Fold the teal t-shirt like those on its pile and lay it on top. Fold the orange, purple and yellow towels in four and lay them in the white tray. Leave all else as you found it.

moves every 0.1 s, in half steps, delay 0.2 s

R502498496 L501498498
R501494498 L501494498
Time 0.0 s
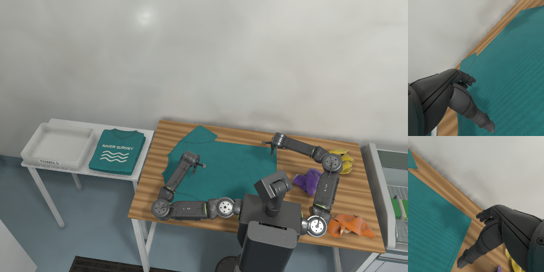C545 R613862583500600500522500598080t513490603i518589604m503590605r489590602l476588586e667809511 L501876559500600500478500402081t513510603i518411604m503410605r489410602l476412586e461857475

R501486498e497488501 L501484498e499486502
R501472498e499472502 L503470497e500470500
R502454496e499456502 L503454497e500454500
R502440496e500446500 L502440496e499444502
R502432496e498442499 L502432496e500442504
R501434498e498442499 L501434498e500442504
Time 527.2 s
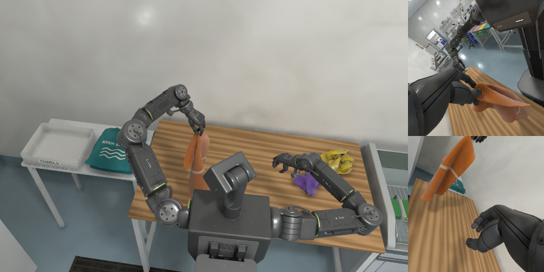C545 R596802498488598513435482574022t513522604i518557605m503557605r490557602l476559592e653769414 L500765519500600500410500543000t520450600i516439605m504467602r489455602l476453592e435723470

R492564499e503544482 L496564498e525548513
R494560500e504542480 L496560498e526546511
R494556498e503542482 L496556498e526546511
R493550497e503542482 L497550497e528544512
R493540497e503540482 L497538497e530538510
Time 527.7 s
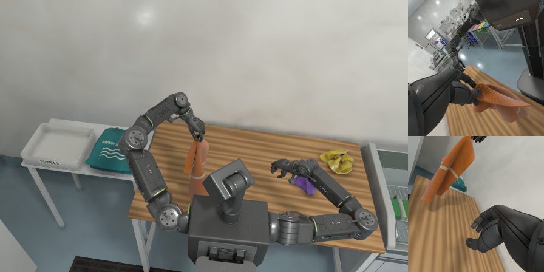C545 R596813498488598513435482574022t513522604i518557605m503557605r490557602l476559592e653778414 L500776519500600500410500543000t520450600i516439605m504467602r489455602l476453592e435732470

L496522498
hold
hold
hold
hold
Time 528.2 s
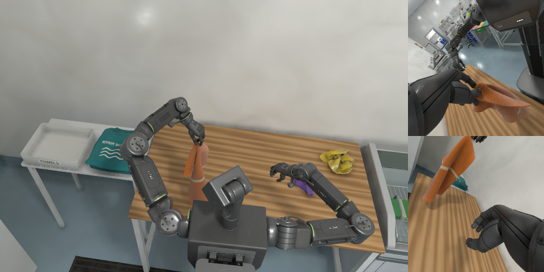C545 R596819498488598513435482574022t513522604i518557605m503557605r490557602l476559592e653786414 L500782519500600500410500543000t520450600i516439605m504467602r489455602l476453592e435740470

hold
R490502498500498500500
R480504496500496506500
R461504495500490515500
R438502492499486528500
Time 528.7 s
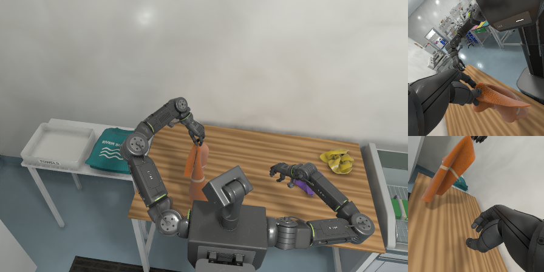C545 R596819498488598513435482574022t513522604i518557605m503557605r490557602l476559592e653786414 L500782519500600500410500543000t520450600i516439605m504467602r489455602l476453592e435741470

R417498491499482543500e498510499
R401490493500482556500e498510504
R393482501503486566500e496516509
R398476512502496572500e495520511
R408476524498508577500e491528516
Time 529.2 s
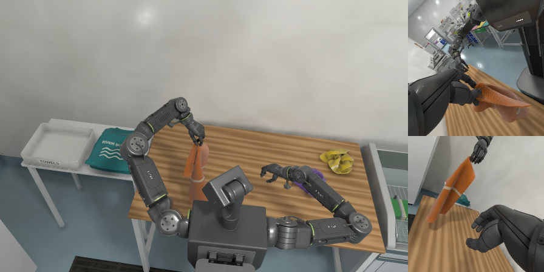C545 R582818497462592511434465567022t513522604i518557605m503557605r490557602l476559592e652789416 L500782519500600500410500543000t520450600i516439605m504467602r489455602l476453592e435740470

R425484540493522575500e488534519
R444502552485536567500e489534517
R462530560473548554500e485542515
R476564557462552540500e485544511
R483596547451550525500e483546510
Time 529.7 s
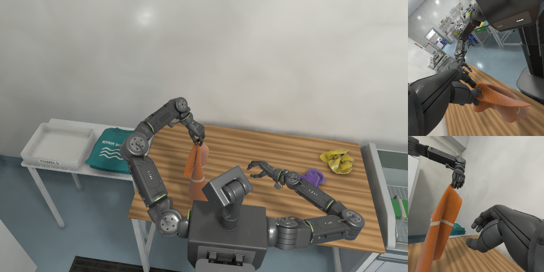C545 R566814503423562515467440573022t513522604i518557605m503557605r490557602l476559592e649793422 L500782519500600500410500543000t520450600i516439605m504467602r489455602l476453592e435741470

R485618531443544511500e484542508
R484632508437536500500e486534507
R481634488438526494500e490526504
R479624472442518489500e492518503
R479606463448508489500e496510500
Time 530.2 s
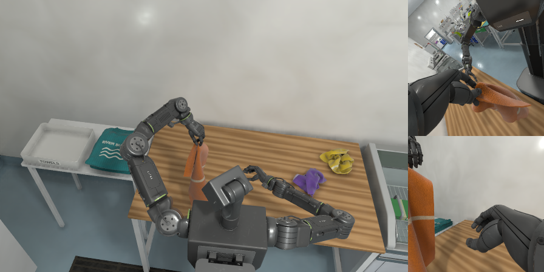C545 R563834511421558520501469595022t513522604i518557605m503557605r490557602l476559592e645802428 L500782519500600500410500543000t520450600i516439605m504467602r489455602l476453592e435741470

R480580464461504490500
R484554470473500493500
R489530480
hold
hold
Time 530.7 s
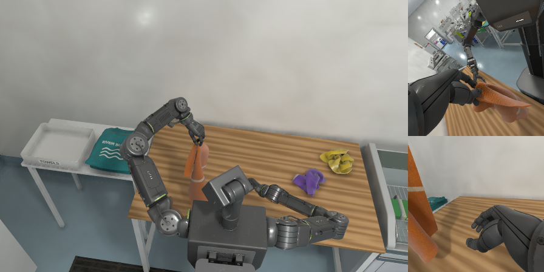C545 R560853505425566505506498600022t513522604i518557605m503557605r490557602l476559592e642808430 L500782519500600500410500543000t520450600i516439605m504467602r489455602l476453592e435740470

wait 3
R493502497
R488502497
R486502496
hold
hold
